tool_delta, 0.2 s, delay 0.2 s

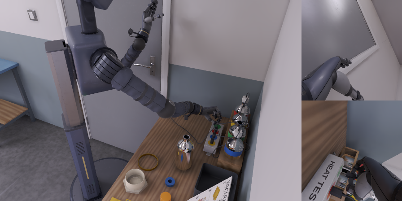R 417 896 1063, 69 40 -61, 67 -2 74, 5, tips 18 32 107, 18 59 108, 7 45 64, -10 43 56, -22 42 51. L 38 293 1315, 77 -64 -4, 34 47 -82, 96, tips 15 12 123, 21 -106 124, 4 -106 125, -13 -107 122, -28 -104 102. Base. Camera 987, 0 57 82, 100 0 0

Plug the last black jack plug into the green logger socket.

R505501501500500500495t500503498i501495498m500500500r500500500l500500500 L500500500 B500500500
